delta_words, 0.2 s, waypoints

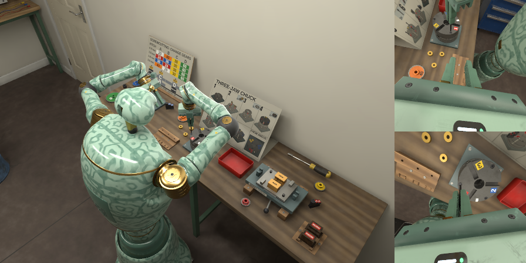R -69 1050 1110, 0 100 0, 100 0 -2, 5. L -231 981 1196, 51 70 -50, -70 0 -72, 22. Base. Camera 1212, -2 71 71, 100 3 0

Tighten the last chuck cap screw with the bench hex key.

R left 1 up 1 ccw 29 close 4 L right 0 B500500500
